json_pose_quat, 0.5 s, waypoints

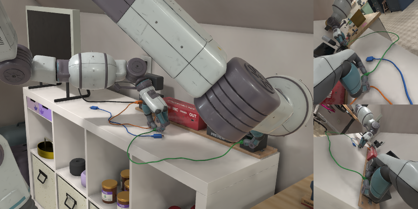R 656 -330 44, 27 20 -94, 16 95 25, 0, tips 25 44 134, 27 70 135, 9 56 79. L 623 14 2, 17 -7 -98, 15 99 -5, 0, tips 24 -42 133, 27 -69 135, 9 -55 85. Camera -396 -849 493, 73 63 -28, 66 -75 3
{"right": {"position": [0.656, -0.330, 0.044], "rotation": [0.129, 0.097, 0.980, 0.116], "gripper": 0.000, "thumb": [0.025, 0.044, 0.134], "index": [0.027, 0.070, 0.135], "middle": [0.009, 0.056, 0.079]}, "left": {"position": [0.623, 0.014, 0.002], "rotation": [0.086, 0.073, 0.993, -0.031], "gripper": 0.000, "thumb": [0.024, -0.042, 0.133], "index": [0.027, -0.069, 0.135], "middle": [0.009, -0.055, 0.085]}}

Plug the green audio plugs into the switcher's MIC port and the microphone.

{"right": {"position": [0.657, -0.331, 0.044], "rotation": [0.128, 0.098, 0.980, 0.116], "gripper": 0.001, "thumb": [0.026, 0.057, 0.127], "index": [0.029, 0.060, 0.129]}, "left": {"position": [0.630, 0.008, 0.049], "rotation": [0.084, 0.069, 0.992, -0.064], "thumb": [0.025, -0.047, 0.131], "index": [0.028, -0.066, 0.134], "middle": [0.009, -0.055, 0.084]}}
